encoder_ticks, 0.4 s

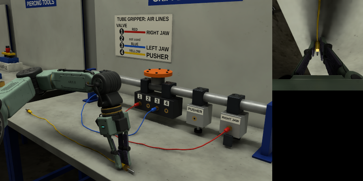R joints -46 96 79 131 -104 -80 8, 558 -185 843, -1 -26 -97, 100 -6 0, 14. Torso joints 581. Base. Camera 52 -713 1263, 71 65 -26, 68 -74 0
1525,3136,2942,3533,868,1137,2138,14,581,0,0,2048

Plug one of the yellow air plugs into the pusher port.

1528,3143,2921,3521,848,1123,2142,0,581,0,0,2048
